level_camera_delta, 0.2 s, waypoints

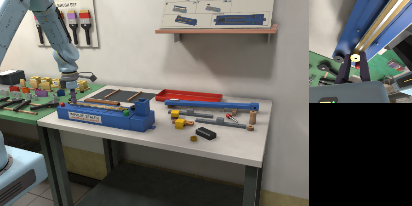R -358 375 1084, 0 100 0, 37 0 -93, 22. Base. Camera 454, -2 35 94, 100 5 0

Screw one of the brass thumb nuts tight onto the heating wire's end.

R495500500500554499495 B500500500
